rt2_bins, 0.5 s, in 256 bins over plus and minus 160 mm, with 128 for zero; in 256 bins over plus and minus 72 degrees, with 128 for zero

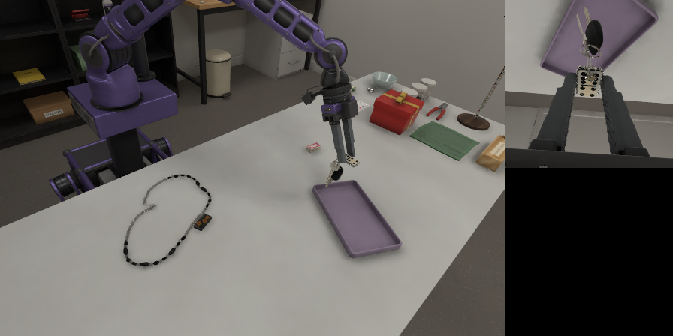R 667 304 919, 46 0 -89, 0 100 0, 28. Camera 950 -297 1370, -55 54 -64, 66 75 6

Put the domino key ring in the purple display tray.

0 140 132 128 127 128 131 187
